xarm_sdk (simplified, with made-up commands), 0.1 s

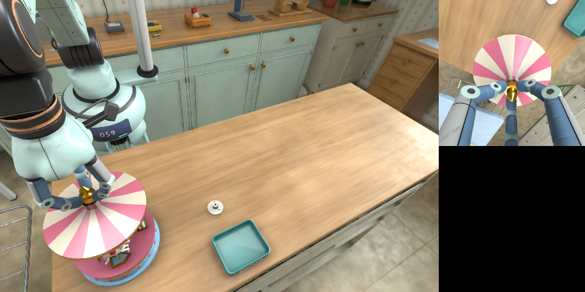R 559 -34 214, 0 -1 -100, 100 -2 0, 19, tips 0 -18 146, 15 8 146, -15 8 146. Base. Camera 842 59 548, -62 33 -71, 45 89 3
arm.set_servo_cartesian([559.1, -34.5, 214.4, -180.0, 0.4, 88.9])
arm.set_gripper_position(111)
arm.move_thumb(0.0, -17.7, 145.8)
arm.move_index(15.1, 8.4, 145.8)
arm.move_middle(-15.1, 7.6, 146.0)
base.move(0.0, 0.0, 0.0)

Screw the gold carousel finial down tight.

arm.set_servo_cartesian([559.4, -33.5, 215.4, -180.4, 0.3, 61.4])
arm.set_gripper_position(21)
arm.move_thumb(0.0, -7.5, 140.9)
arm.move_index(2.6, 1.8, 138.9)
arm.move_middle(-1.8, 0.4, 138.9)
base.move(-0.1, 0.2, 0.0)
